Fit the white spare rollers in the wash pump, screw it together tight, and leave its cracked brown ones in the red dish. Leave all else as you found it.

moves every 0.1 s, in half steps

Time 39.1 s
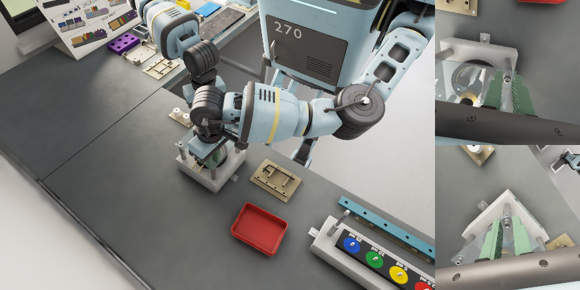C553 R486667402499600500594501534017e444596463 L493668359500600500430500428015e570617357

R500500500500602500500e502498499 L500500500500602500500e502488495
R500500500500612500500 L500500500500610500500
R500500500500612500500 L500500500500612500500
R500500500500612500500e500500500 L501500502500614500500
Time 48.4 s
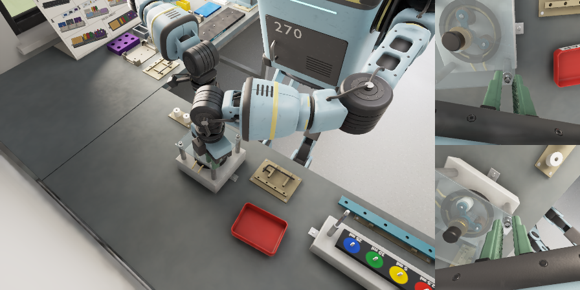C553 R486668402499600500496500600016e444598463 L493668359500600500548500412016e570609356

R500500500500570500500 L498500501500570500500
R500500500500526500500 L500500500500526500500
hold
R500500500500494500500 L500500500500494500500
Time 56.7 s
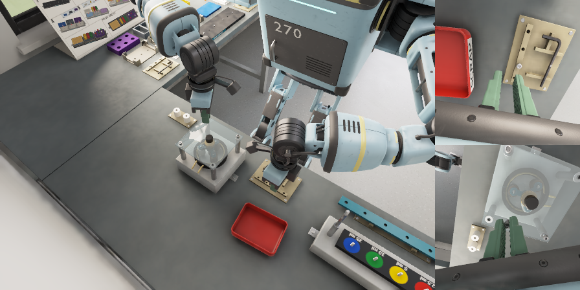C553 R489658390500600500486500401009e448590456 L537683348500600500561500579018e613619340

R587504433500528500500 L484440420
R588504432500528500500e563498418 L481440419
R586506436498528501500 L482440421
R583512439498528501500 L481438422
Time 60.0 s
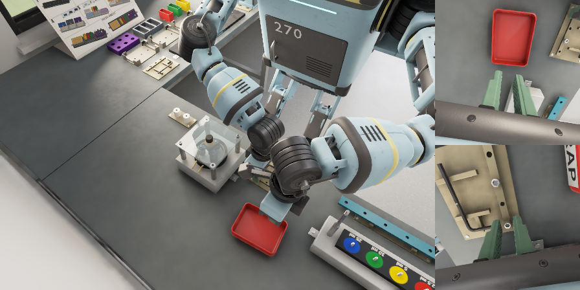C553 R525695364499600500439499421019e484613422 L531660317500600500561500579018e604606339

R500488500
R500474500500504500500
R496452500500518500500
R490434503500538500500e480454506
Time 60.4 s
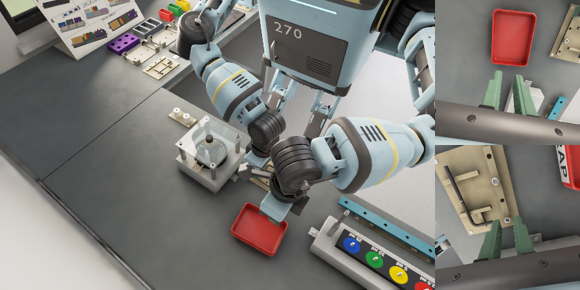C553 R524689364499600500434499425019e482609423 L531660317500600500561500579018e604606339

R481418508500570500500e473442510
R474410512500596500500e468438517 Le500492500
R471410513500608500500
R465416515500612500500 L497498506500508500500
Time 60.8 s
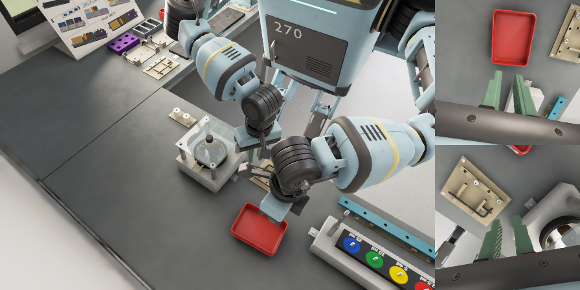C553 R519670367498600499402498481019e476596426 L531659317500600500561500579018e604605339

R451436515502612499500 L489502538500544500500
R438450515502612499500 L481498569500582500500
R423470517500612500500 L475496584499600498500
R412484518500610500500e457476542 L474494587500602500500e484494504
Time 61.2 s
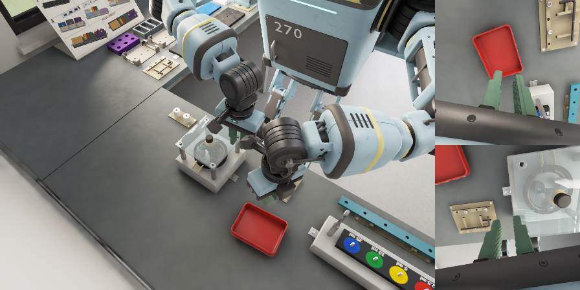C553 R506659370499600500421499562019e467588433 L527659330500600500593500538018e603606340

R406492519500610500500e458480545 L476496586500602500500e481492503
R404494520500610500500e460484544 L475496584500602500500e476494506
R404496520500612500500 L476498586500602500500e471498509
R403494518500612500500 L476496586500602500500e467498511
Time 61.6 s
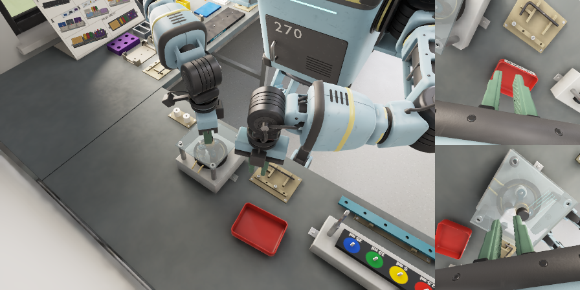C553 R485657375499600500495500600019e458584444 L521658349500600500592500461018e597605341

R407498518500610500500 L476496586502600499500e461498512
R416504518500602500500 L476498586502602499500e459498513
R447516511501562502500 L475496584500602500500e457498517
R479526502 L475494584501602502500e456498519
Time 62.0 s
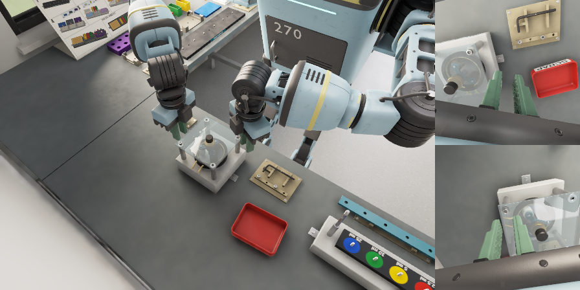C553 R468658378499600500560500580019e453584450 L516658368501600500538500408018e588604344

R496524500500502500500 L478500578501598502500e457500521
L481506569500586500500e460502522
L488518545500552500500
L496530518500518500500
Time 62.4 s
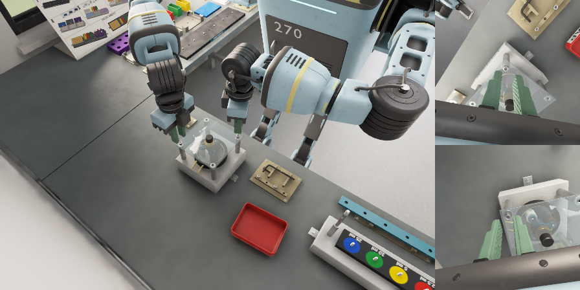C553 R467661378499600500560500580019e453586450 L511659382500600500479500402018e580605348

L501522502
hold
hold
hold
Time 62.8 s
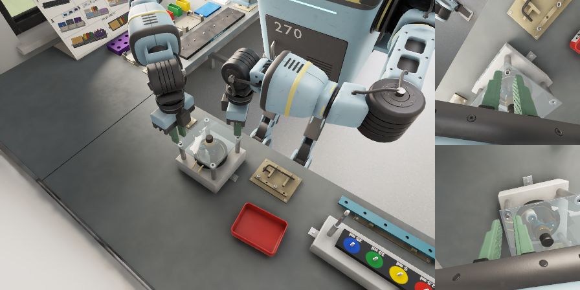C553 R467661378499600500560500580019e453586450 L512662383500600500478500402018e580606348

R500520500 L500522500
R500540500 L499540498
R500536500 L499534498
R500518500 L500518500
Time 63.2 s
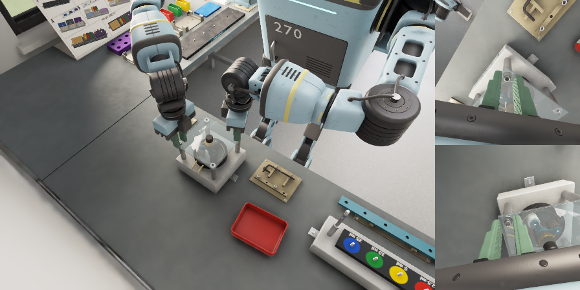C553 R467667378499600500560500580019e453589449 L511668382500600500478500402018e580610349

hold
hold
L500502500
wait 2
R498500501 L500500500
R498500501500500500482 L500500500500500500482
hold
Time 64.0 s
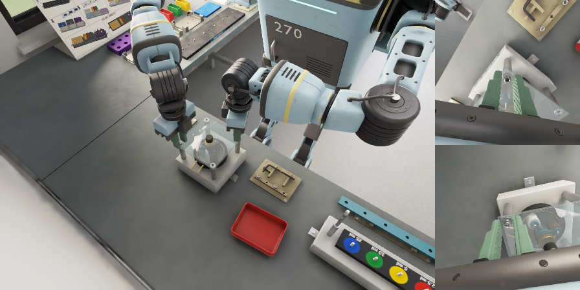C553 R467668378499600500560500580013e453589449 L511668383500600500478500402014e580610349

hold
R500498500
R500498500501492502500 L500498500500492500500
R500498500501452502500 L500498500500452500500
